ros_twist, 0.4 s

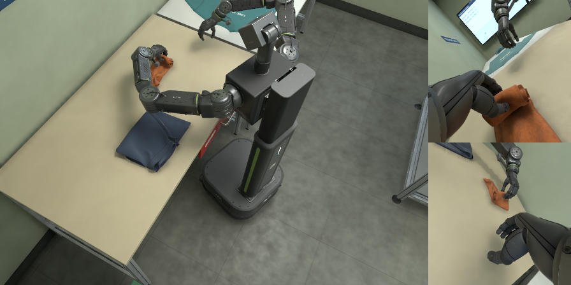R 535 -152 916, 0 1 -100, 44 90 0, 38, tips 13 14 104, 18 65 105, 3 64 105, -10 65 102, -24 67 92. L 607 100 875, 5 -37 -93, -29 88 -36, 15, tips 13 -25 104, 17 -52 105, 3 -53 105, -11 -48 102, -24 -49 92. Base. Camera -481 847 2158, 35 -39 -86, -69 -72 5

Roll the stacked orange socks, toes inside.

right_twist: {linear: {x: 0.000, y: 0.000, z: 0.000}, angular: {x: 0.00, y: 0.00, z: 0.00}}
right_gripper: {position: 0.038}
right_thumb: {thumb_x: 0.000, thumb_y: 0.000, thumb_z: 0.000}
right_index: {index_x: 0.000, index_y: 0.000, index_z: 0.000}
right_middle: {middle_x: 0.000, middle_y: 0.000, middle_z: 0.000}
right_ring: {ring_x: 0.000, ring_y: 0.000, ring_z: 0.000}
right_little: {little_x: 0.000, little_y: 0.000, little_z: 0.000}
left_twist: {linear: {x: -0.003, y: 0.002, z: 0.001}, angular: {x: -0.46, y: -0.15, z: 0.04}}
left_gripper: {position: 0.015}
left_thumb: {thumb_x: 0.000, thumb_y: 0.000, thumb_z: 0.000}
left_index: {index_x: 0.000, index_y: 0.000, index_z: 0.000}
left_middle: {middle_x: 0.000, middle_y: 0.000, middle_z: 0.000}
left_ring: {ring_x: 0.000, ring_y: 0.000, ring_z: 0.000}
left_little: {little_x: 0.000, little_y: 0.000, little_z: 0.000}
cmd_vel: {linear: {x: 0.000, y: 0.000}, angular: {z: 0.000}}
